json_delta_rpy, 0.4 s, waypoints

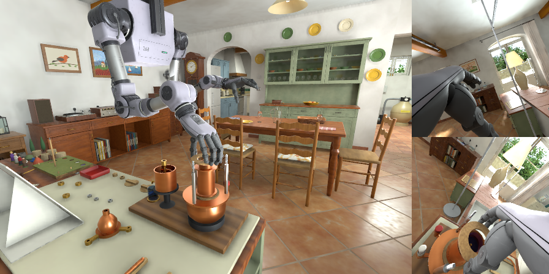R 523 -270 253, 1 0 -100, 100 -9 1, 81, tips 15 -2 125, 25 94 125, 5 95 125, -15 90 121, -37 90 108. L 457 249 426, 66 -26 -71, -75 -13 -65, 96, tips 15 12 123, 26 -105 124, 5 -106 125, -16 -106 122, -40 -102 103. Base. Camera 836 -771 467, -51 83 -25, 85 52 -1

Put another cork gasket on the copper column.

{"right": {"position": {"x": 3.8, "y": 1.6, "z": -4.8}, "rotation": {"roll": -0.2, "pitch": 8.2, "yaw": 0.0}, "grip": 0.70, "thumb": {"thumb_x": 0.1, "thumb_y": 9.6, "thumb_z": 1.8}, "index": {"index_x": -0.9, "index_y": -6.1, "index_z": 0.5}, "middle": {"middle_x": 0.0, "middle_y": -2.3, "middle_z": 0.1}, "ring": {"ring_x": -0.1, "ring_y": 0.2, "ring_z": 0.0}, "little": {"little_x": -0.6, "little_y": 0.9, "little_z": 0.2}}, "left": {"position": {"x": 0.0, "y": 0.0, "z": 0.3}}, "base": {"forward": 0.1, "left": 0.1, "turn_left": 0.0}}
